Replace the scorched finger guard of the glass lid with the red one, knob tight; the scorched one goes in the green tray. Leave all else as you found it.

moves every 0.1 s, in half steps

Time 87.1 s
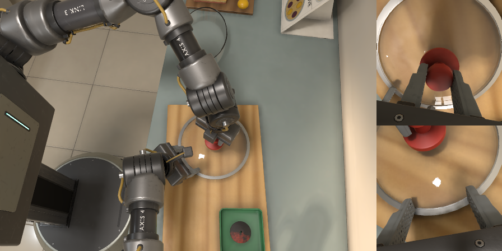C568 R503719317548581533557500418072e482644236 L522708330500600500574500433032e487610373

L502500502500616500500
L502500502500574500500
hold
hold
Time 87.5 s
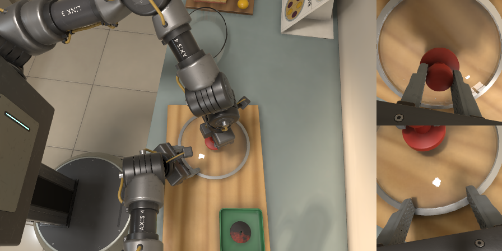C568 R503719317548581533556500417072e482644236 L522709330500600500538500408032e486607371

L502500502500500500500
hold
hold
L502500502500500500511
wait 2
L502502500
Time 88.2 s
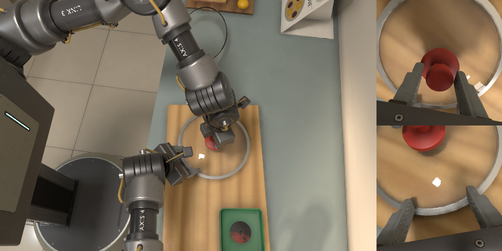C568 R503719317548581533556500417072e482644236 L522708330500600500539500408043e486607371

L502502500500492500500
L502502500500450500500
L502502500500404500500
L502502500500382500500
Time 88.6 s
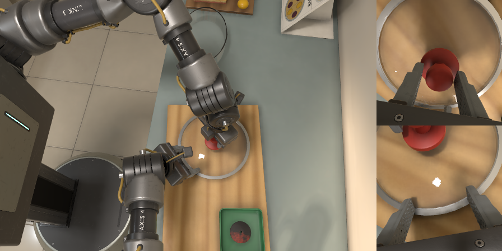C568 R503719317548581533556500417072e482644236 L522708330500600500567500426043e487609373

L502502500500376500500
L502502502500376500500
L500502502500376502500
L500502500500376500500
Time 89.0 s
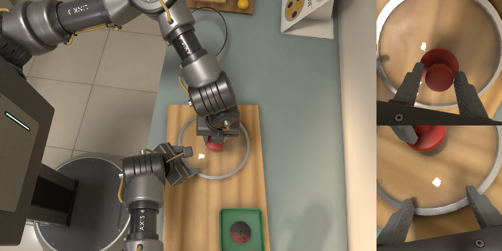C568 R503719317548581533556500417072e482644236 L522708330500600500600500506043e489615376

L502502500500374500500
L502502500500376500500e505520503
L502502502500376500500e502504498
L500502500500378502500
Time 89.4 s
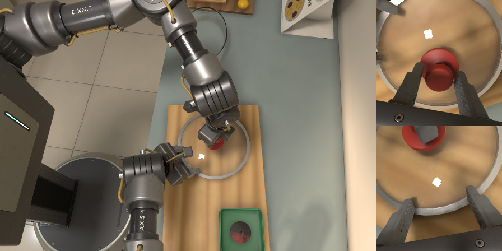C568 R503719317548581533556500417072e482644236 L522708330500600500557500582043e489619378

L500500500500376502500e500500500
L502502502500376500500e500496498
L502500500500376500500e498492500
L502502500500378500500
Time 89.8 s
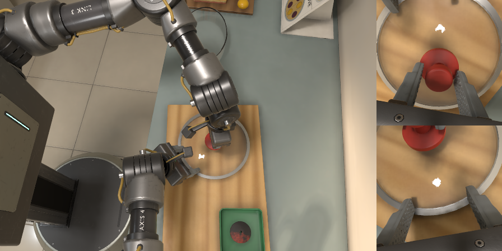C568 R503719317548581533556500417072e482644236 L522708330500600500472500596043e489619378

L502502500500374500500e500500500
L502502502500376502500e499494496
L502500502500378502500e499494496
L500502500500376500500e500502500
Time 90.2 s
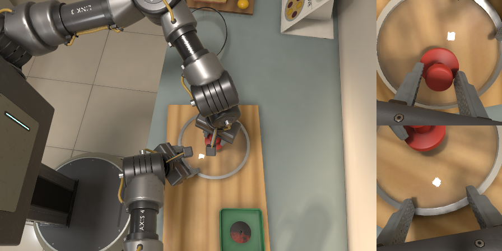C568 R503719317548581533556500417072e482644236 L522708330500600500408500538043e489619378

L502502500500374500500e500500500
L502502500500376500500e500498498
L502500500500386502475e500500500
L500502500500424502500
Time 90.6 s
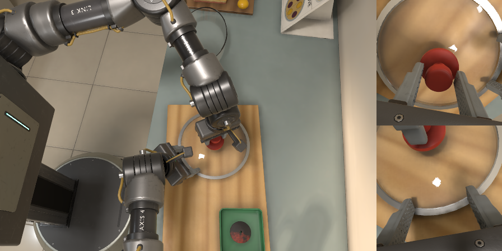C568 R503719317548581533556500417072e482644236 L522708330500600500412500453043e489619377

L502502502
L502502502500496500500
hold
hold
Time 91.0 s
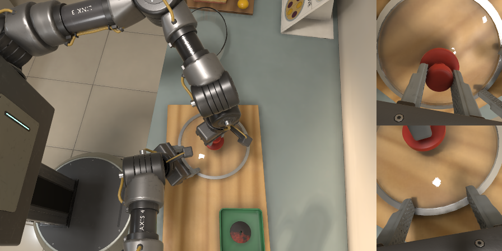C568 R503719317548581533556500417072e482644236 L522708330500600500419500442032e489619378

L502502500500508500500
L502502500500550500500
L502502500500596500500
L502502500500618500500e493470489
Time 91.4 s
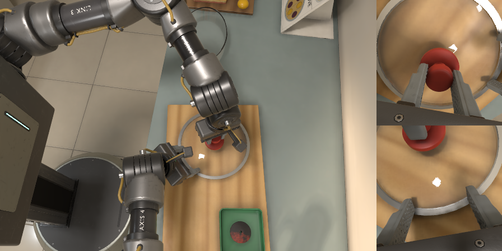C568 R503719317548581533556500417072e482644236 L522708330500600500404500473032e489618377

L502502500500624500500
L502502500500624500500
L502502500500622500500
L500502500500624500500
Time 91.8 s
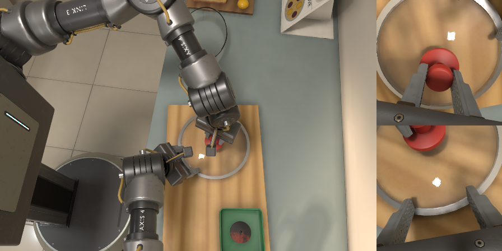C568 R503719317548581533556500417072e482644236 L522708330500600500418500558032e488612374

L500502500500626500500e497488495
L500502500500626500500e500500500
L500502500500622500500e501506506
L500502500498622500500
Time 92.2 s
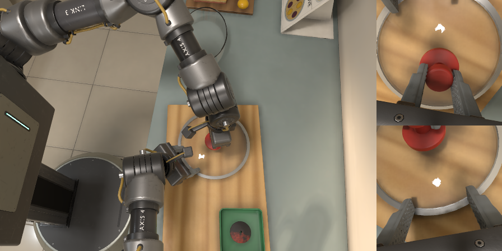C568 R503719317548581533556500417072e482644236 L522709330500600500494500600032e488611374

L500502500500624500500e500500502
L500502500500624500500
L500502500500624502500e500502502
L500502500500624502500e500504502
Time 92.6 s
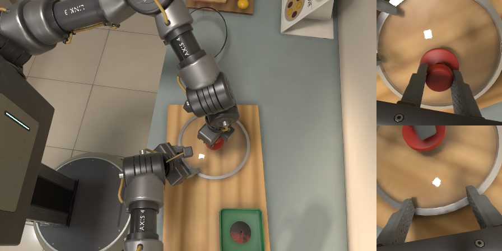C568 R503719317548581533556500417072e482644236 L522709330500600500575499567032e487610373

L500502500500624500500e500504502
L500502500500622500500e501504504
L500502500500626500500e500502502
L500502500500624500500e500500500
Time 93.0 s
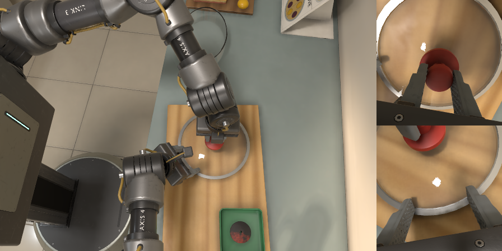C568 R503719317548581533556500417072e482644236 L522709330500600500599500484032e488611374

L502502500500626500500
L502502500500624500500
L502502500500614500500
L502500500500574500500
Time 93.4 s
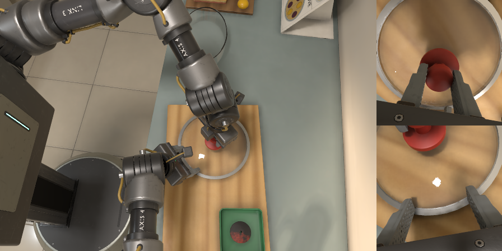C568 R503719317548581533556500417072e482644236 L522709330500600500551500414032e487608372

hold
L502500500500504500500
hold
L502500500500500500511
hold
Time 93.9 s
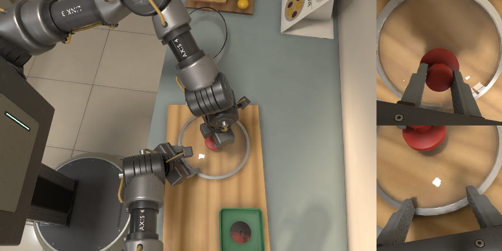C568 R503719317548581533556500417072e482644236 L522709330500600500539500408032e486607371

hold
L500502502
L502502502500492500500
L502502502500450500500
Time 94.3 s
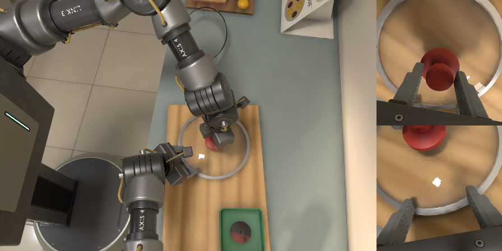C568 R503719317548581533556500417072e482644236 L522709330500600500540500408043e486607371

L502502500500404502500
L502502502500380502500
L502504500500378502500
L502502500502376500500
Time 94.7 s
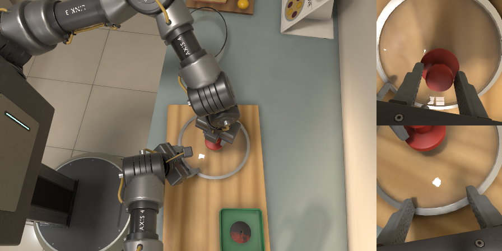C568 R503719317548581533556500417072e482644236 L522709330500600500593500462043e488612375

L500502500502376500500
L502502500500376500500
L502502502500376500500
L502502502500376500500e504518507
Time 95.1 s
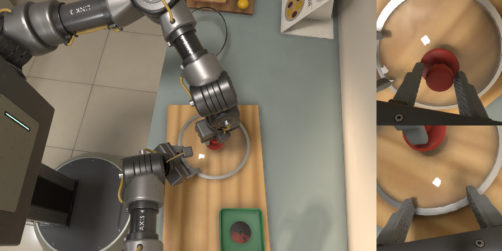C568 R503719317548581533556500417072e482644236 L522709330500600500587500550043e489618377

L502502500500378500500e502504498
L502502500500376502500
L502502500500376502500e500498498
L502502502500378500500
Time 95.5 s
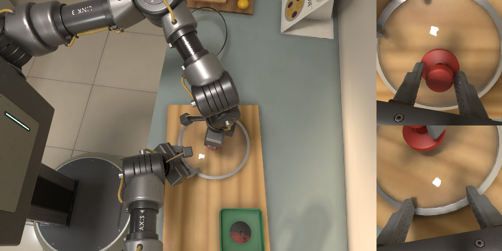C568 R503719317548581533556500417072e482644236 L522709330500600500516500599043e489619378

L502500500502378500500e499494496
L500502500500376500500
L502500500500376500500e500496498
L500504502500376502500e500496498
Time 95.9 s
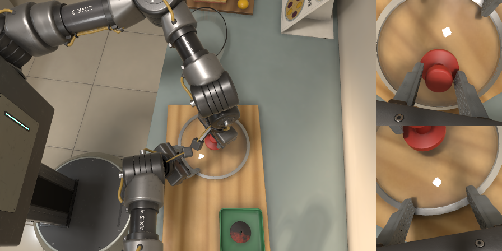C568 R503719317548581533556500417072e482644236 L522709330500600500433500574043e489619378

L502500502500376500500e500496498
L502502500500376500500e500502500
L502502500500376500500e500500500
L502502500500376502500e500500500
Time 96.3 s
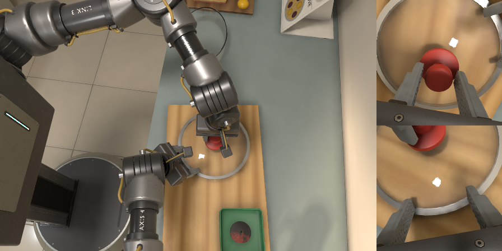C568 R503719317548581533556500417072e482644236 L522709330501600500400501494043e489619377

L502502500500384502475e500500500
L502502502500426500500
L502500502500470500500
hold
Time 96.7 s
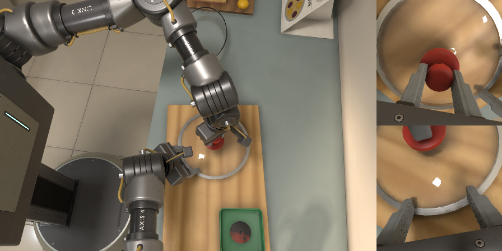C568 R503719317548581533556500417072e482644236 L522709330500600500419500442032e489619378

hold
hold
L502502500500510500500
L502502500500550500500
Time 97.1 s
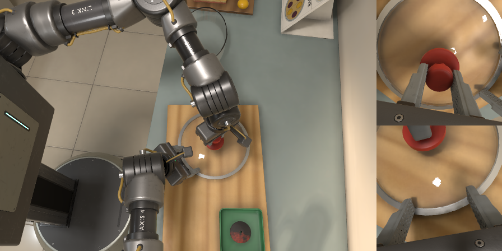C568 R503719317548581533556500417072e482644236 L522709330500600500415500447032e489619378

L502502500500596500500e494476493
L502502500500618500500
L502502500500622500500
L500502500500624500500
